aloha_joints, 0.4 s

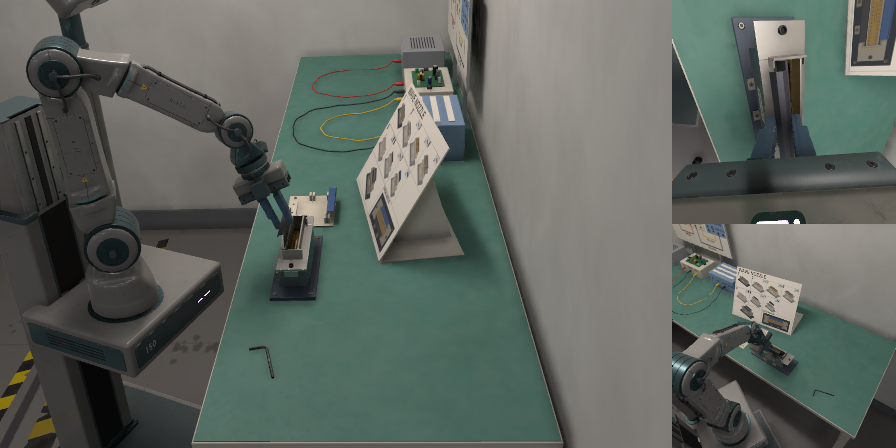R joints -41 -10 -4 134 -16 36 -66, 371 187 121, 38 9 -92, 84 39 38, 18. Torso joints 361. Base. Camera 1124 -1031 909, -40 77 -49, 90 43 -5
[-0.717, -0.176, -0.077, 2.345, -0.287, 0.621, -1.146, 0.17, 0.361, 0.000, 0.000, 0.000]

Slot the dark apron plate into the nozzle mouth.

[-0.723, -0.174, -0.105, 2.357, -0.240, 0.587, -1.190, 0.00, 0.361, 0.000, 0.000, 0.000]
